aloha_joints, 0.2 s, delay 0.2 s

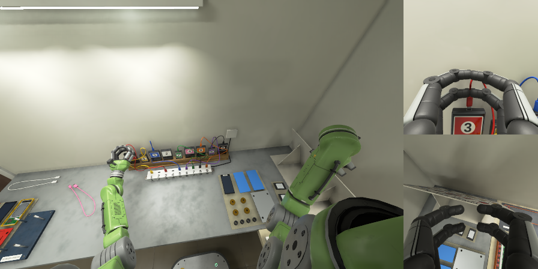R joints 46 2 43 105 100 148 -135, 355 -593 331, 16 -62 -77, -97 -26 0, 20, tips 18 -18 131, 18 18 131, -18 18 131, -18 -18 131. L joints 26 1 26 54 136 -43 -20, 691 351 207, 97 -8 21, -10 -99 5, 0, tips 18 4 131, 18 -4 131, -18 -8 130, -18 6 130. Torso joints 804. Base. Camera 114 -13 804, 71 -11 -69, -15 -99 0
[0.446, 0.010, 0.458, 0.944, 2.375, -0.751, -0.342, 0.00, 0.018, 0.004, 0.131, 0.018, -0.004, 0.131, -0.018, -0.008, 0.130, -0.018, 0.006, 0.130, 0.798, 0.034, 0.748, 1.839, 1.745, 2.578, -2.354, 0.16, 0.018, -0.018, 0.131, 0.018, 0.018, 0.131, -0.018, 0.018, 0.131, -0.018, -0.018, 0.131, 0.804, 0.000, 0.000, 0.000]

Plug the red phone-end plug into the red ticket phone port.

[0.444, 0.024, 0.440, 0.931, 2.391, -0.758, -0.360, 0.00, 0.018, -0.020, 0.108, 0.018, 0.032, 0.094, -0.018, 0.025, 0.097, -0.018, -0.027, 0.097, 0.794, 0.036, 0.748, 1.836, 1.742, 2.578, -2.352, 0.16, 0.018, -0.018, 0.131, 0.018, 0.018, 0.131, -0.018, 0.018, 0.131, -0.018, -0.018, 0.131, 0.803, 0.000, 0.000, 0.000]
